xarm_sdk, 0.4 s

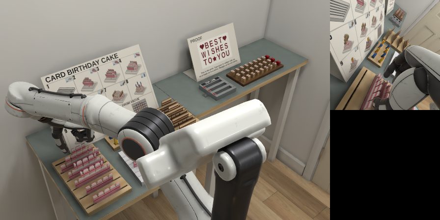R 657 107 126, 1 1 -100, 3 -100 -1, 39, tips 21 25 177, 21 108 178, 9 62 106, -14 57 94, -30 55 85. Base. Camera -234 387 973, 63 -46 -62, -59 -81 0
arm.set_servo_cartesian([657.0, 107.0, 125.6, -179.5, -0.6, 1.7])
arm.set_gripper_position(244)
arm.move_thumb(21.2, 24.6, 176.5)
arm.move_index(21.1, 108.1, 177.9)
arm.move_middle(9.0, 62.0, 105.7)
arm.move_ring(-14.1, 57.4, 93.7)
arm.move_little(-30.1, 55.1, 84.8)
base.move(0.0, 0.0, 0.0)

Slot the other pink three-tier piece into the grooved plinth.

arm.set_servo_cartesian([657.0, 107.4, 110.3, -179.6, -0.6, 2.2])
arm.set_gripper_position(245)
arm.move_thumb(21.1, 24.2, 176.5)
arm.move_index(21.0, 107.8, 177.8)
arm.move_middle(9.0, 62.0, 105.8)
arm.move_ring(-14.2, 57.5, 92.8)
arm.move_little(-29.7, 55.0, 84.8)
